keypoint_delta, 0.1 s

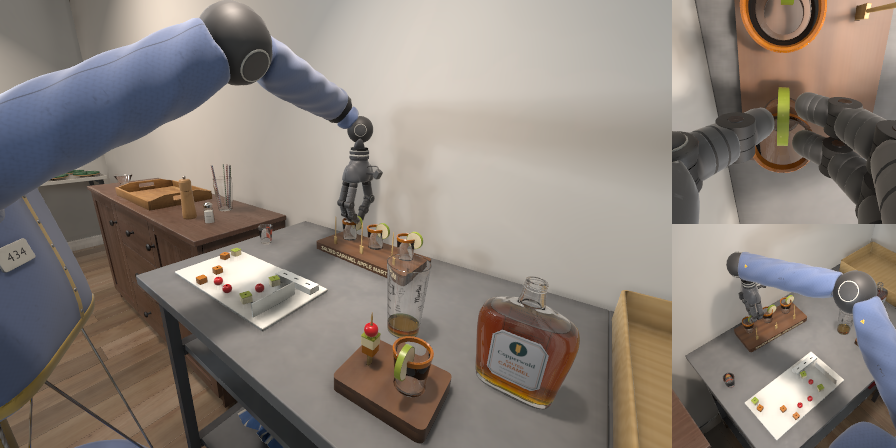R 70 288 948, -1 100 0, -73 0 -68, 14, tips 0 -19 177, 15 17 178, -15 18 178. Base. Camera 401, 0 32 95, 100 -1 0

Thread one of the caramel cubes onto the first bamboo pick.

R500494500503499503496499497t500500500i500500500m500500500
